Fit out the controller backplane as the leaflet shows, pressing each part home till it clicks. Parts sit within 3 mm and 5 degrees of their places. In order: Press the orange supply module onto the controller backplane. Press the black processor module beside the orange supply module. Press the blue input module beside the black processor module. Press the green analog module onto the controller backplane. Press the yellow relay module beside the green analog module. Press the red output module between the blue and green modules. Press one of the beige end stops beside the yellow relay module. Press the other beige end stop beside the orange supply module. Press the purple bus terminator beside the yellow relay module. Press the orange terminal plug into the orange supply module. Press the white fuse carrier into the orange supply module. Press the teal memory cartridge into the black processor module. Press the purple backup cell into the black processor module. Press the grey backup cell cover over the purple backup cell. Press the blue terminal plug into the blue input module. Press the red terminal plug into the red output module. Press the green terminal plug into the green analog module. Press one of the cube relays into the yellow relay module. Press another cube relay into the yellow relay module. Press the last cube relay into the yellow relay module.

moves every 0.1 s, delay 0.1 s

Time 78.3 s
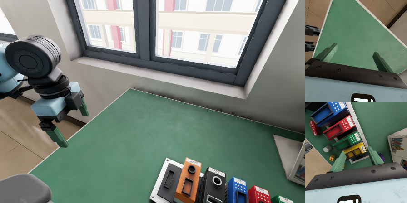C537 R583579266498600503565499576066e632538205 L443575318501600500508500600110e371535292

R552500490502518501500
R552500490502518501500
R552500491502517501500
R552500491502517501500
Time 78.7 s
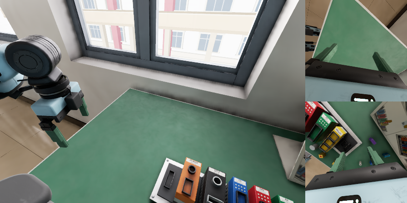C537 R606579262496600507583499556066e634541187 L443575318501600500508500600110e371535292

R552500491502517501500
R552501490502517500500e499500480
R552500490502517500500e498498483
R551499491503518500500
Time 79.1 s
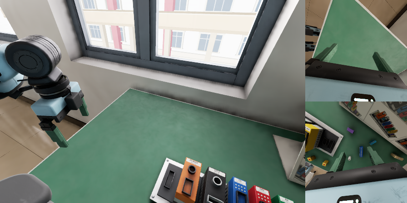C537 R629580258496599511595500532066e633542176 L443575318501600500508500600110e371535292

R552500491503518500500
R553501490502517500500
R552500490502517499500
R550501491503518499500
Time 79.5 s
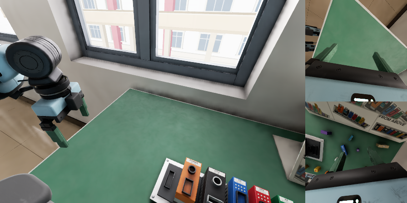C537 R652580253498599516600501506066e633543172 L443576318501600500508500600110e371535292

R544502492503517499500
R537502494502515499500
R528504496501510499500
R521507497501505499500
